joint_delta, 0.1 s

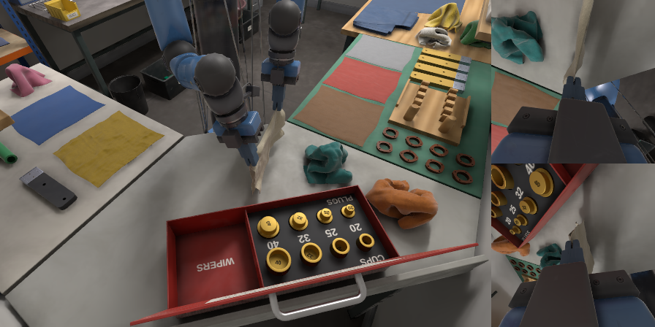R joints -7 21 97 14 -103 50, 583 -106 146, 20 25 -95, -60 -74 -32, 2. L joints -29 2 123 -2 -112 -10, 416 34 146, 21 -9 -97, -62 -78 -6, 2. Torso joints 687. Base. Camera 969 -246 625, -61 19 -77, 33 95 -2

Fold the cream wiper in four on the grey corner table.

R501502497503500498499 L502500500504499504499 B500500500
